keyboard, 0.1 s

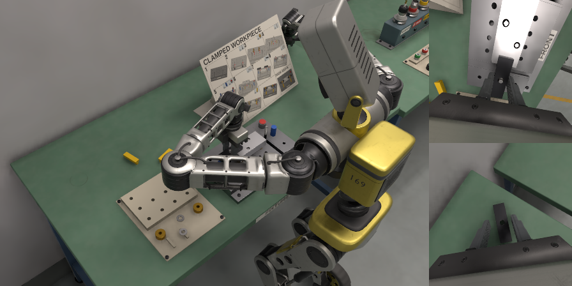R 322 1144 1662, 3 87 50, 100 0 -7, 45. L 56 1085 965, 0 100 0, 66 0 -76, 28. Base. Camera 1185, 0 74 68, 100 -1 0

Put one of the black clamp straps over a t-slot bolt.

L> f2 x28
